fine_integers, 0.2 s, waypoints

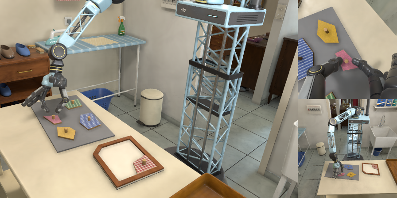R 858 -171 73, 27 35 -90, 84 -54 4, 25, tips 0 -25 176, 30 125 157, 0 23 178, -30 122 159. Camera 1191 1011 702, -56 -71 -43, -81 59 7
85837,-17092,7322,-25353,-13976,-6187,2536,0,-2541,17588,3034,12473,15672,0,2325,17826,-3034,12219,15927

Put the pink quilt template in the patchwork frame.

85798,-17105,7072,-25396,-14031,-6208,2517,0,-2522,17583,3034,12479,15665,0,2396,17822,-3034,12569,15585
